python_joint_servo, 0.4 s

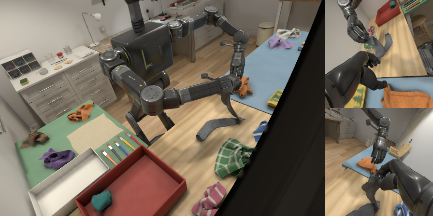R joints 78 7 -87 71 126 -49 -47, 413 178 1003, -25 30 -92, -5 94 33, 0, tips 17 45 122, 21 59 125, 4 57 124, -13 54 122, -28 56 109. L joints 82 90 -97 110 121 -50 -62, 347 350 968, 3 -7 -100, -40 91 -7, 60, tips 15 -9 124, 21 -84 125, 4 -84 125, -13 -85 122, -28 -87 109. Torso joints 358. Base. Camera 843 -561 1619, -63 44 -64, 68 72 -17
right.servo_j([1.353, 0.120, -1.527, 1.236, 2.203, -0.854, -0.822])
right.gripper.move(0.000)
right.move_thumb(0.017, 0.045, 0.122)
right.move_index(0.021, 0.059, 0.125)
right.move_middle(0.004, 0.057, 0.124)
right.move_ring(-0.013, 0.054, 0.122)
right.move_little(-0.028, 0.056, 0.109)
left.servo_j([1.424, 1.564, -1.687, 1.928, 2.118, -0.876, -1.087])
left.gripper.move(0.060)
left.move_thumb(0.015, -0.009, 0.124)
left.move_index(0.021, -0.084, 0.125)
left.move_middle(0.004, -0.084, 0.125)
left.move_ring(-0.013, -0.085, 0.122)
left.move_little(-0.028, -0.087, 0.109)
torso.move(0.358)
base.move(0.000, 0.000, 0.000)

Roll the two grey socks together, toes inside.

right.servo_j([1.355, 0.171, -1.553, 1.322, 2.168, -0.818, -0.780])
right.move_thumb(0.017, 0.052, 0.119)
right.move_index(0.020, 0.052, 0.123)
right.move_middle(0.004, 0.055, 0.123)
left.servo_j([1.424, 1.564, -1.687, 1.928, 2.118, -0.876, -1.088])
